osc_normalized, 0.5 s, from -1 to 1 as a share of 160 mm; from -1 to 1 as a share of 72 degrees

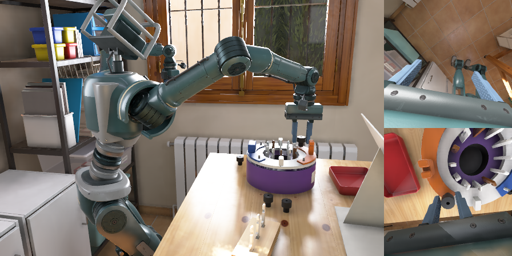R 502 -426 121, -2 0 -100, -81 59 2, 32. L 384 324 186, 0 0 -100, 0 -100 0, 110. Base. Camera -310 -1176 465, 46 85 -27, 88 -48 -3

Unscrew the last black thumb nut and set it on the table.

[0.002, 0.000, 0.001, 0.000, 0.000, -0.026, 0.66, 0.000, 0.000, 0.000, 0.000, 0.000, 0.000, -1.00, 0.000, 0.000, 0.000]
